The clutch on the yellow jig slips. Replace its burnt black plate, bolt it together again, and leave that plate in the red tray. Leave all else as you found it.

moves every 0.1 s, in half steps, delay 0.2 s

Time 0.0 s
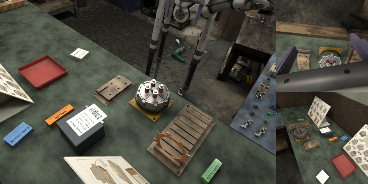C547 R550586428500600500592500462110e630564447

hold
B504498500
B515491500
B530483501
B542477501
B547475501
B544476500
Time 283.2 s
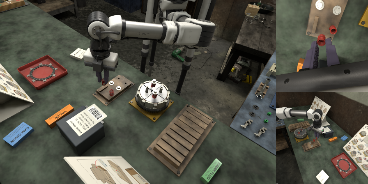C547 R475627379500600500598500478016e562581400

R624484482501484497500e603492533
R628498482500484500500e605498539
R628502482500484500500e603504544
R628502482499484498500
R622506483501484497500
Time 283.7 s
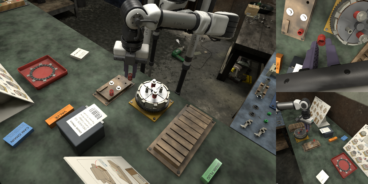C547 R504618375500600500600500491016e586577407

R596518486502488499500
R563526491502492499500
R530520495499496498500
R510508498
hold
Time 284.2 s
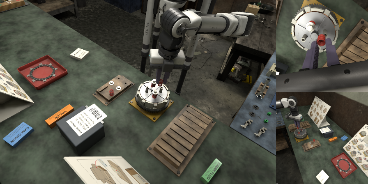C547 R531621372500600501600500502016e605581417

hold
R498502501500492500500
R500502500500476500500
R499504498500474500500
R499506498501484502500
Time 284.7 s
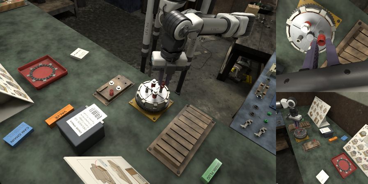C547 R532622371501600500600499505016e606581418

R498508501
R500508500
R500506500
hold
hold
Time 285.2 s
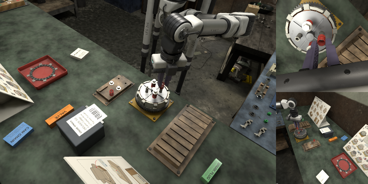C547 R532624371500600501598500517016e607581418

hold
R500512500
R500524500
R500526500
R500520500
R500512500
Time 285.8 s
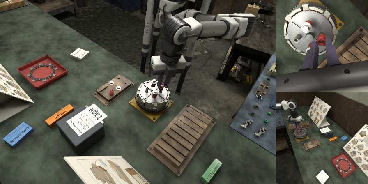C547 R532626371500600500599500517016e607583418

R500508500
hold
hold
R500500500500500500510
R500500500500500500508
hold
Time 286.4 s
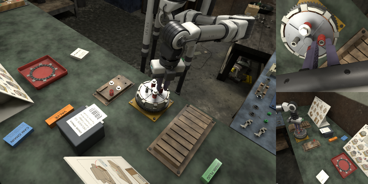C547 R532629371500600500599500517016e607584418

hold
hold
hold
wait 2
R500490500
R496478501500494500500
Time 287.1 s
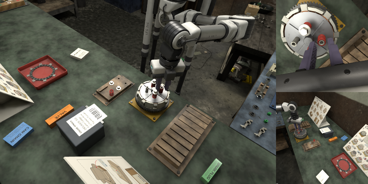C547 R532629371500600500599500517024e607584418

R470470512500468500500
R440470523500436500500
R416480533499408498500
R407492536502394499500e437438486
R403498538500388500500e431440488
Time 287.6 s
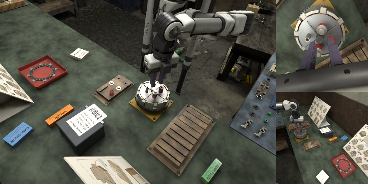C547 R524624374500600500589500546024e604579417

R405502537500390500500e434470479
R407516536501392502500e438512462
R411534535501394502500e440532457
R424560530500410500500e447544458
R442582522500432500500e457542467
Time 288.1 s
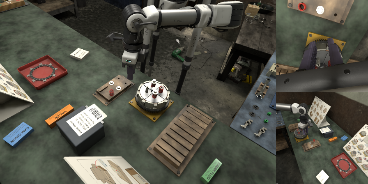C547 R499625384500600501512499599024e586570411

R466582513499460503500e477534479
R485568506498482501500
R497538503
R501516502
R502502499501500502500
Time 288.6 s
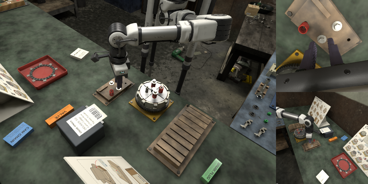C547 R489643388501600500469500595024e577579404

hold
R499500498
R499508498500502500500
R499520498500504500476
R501518497500504500500
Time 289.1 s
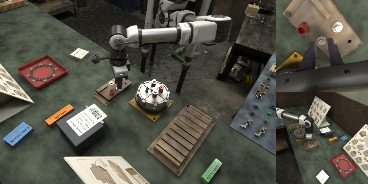C547 R489644388500600501469500595024e577580403

hold
R500500500
hold
R500488500
R500470500
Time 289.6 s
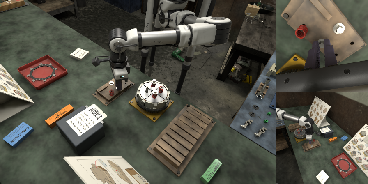C547 R489647388500600501471499596011e577581403

R504440499500492500500e505484507
R511418496500480500500e508490505
R529408491500450500500e519474516
R547414484499416498500e531476520
R559434479501394497500e540478525
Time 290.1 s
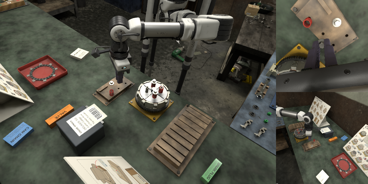C547 R490633387500600500462499592011e578579404

R562458478502386499500e544474530
R563476475500384500500e546490525
R564486477500384500500e546494525
R564496477500384500500e545506521
R562500478501384497500e541502523
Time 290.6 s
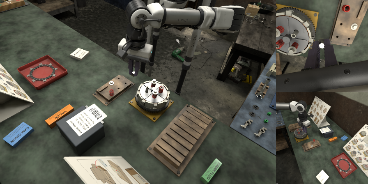C547 R506620381500600500402500521011e588573410

R562500478501382497500e539492528
R562500476500382500500e537500524
R562502476500384500500e538500526
R562506478500388500500e533490530
R551512482499408498500e530502521
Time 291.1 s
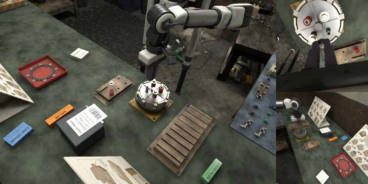C547 R522620376500600500433500426011e599573417

R536518488499432498500e524524506
R519518493500462500500
hold
R502500499500498500500
hold
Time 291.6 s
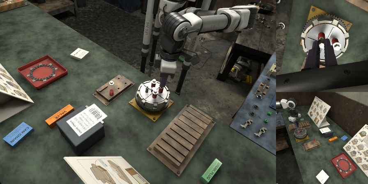C547 R532624372500600500489500401011e606576421

hold
R500502500
R501502502
R501506502
R500506500
R500508500
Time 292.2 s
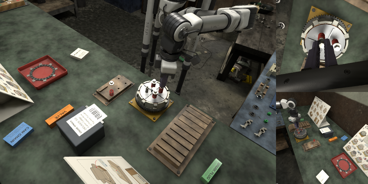C547 R532624372500600500489500401011e607576421

R500508500
R500510500
R500510500
hold
hold
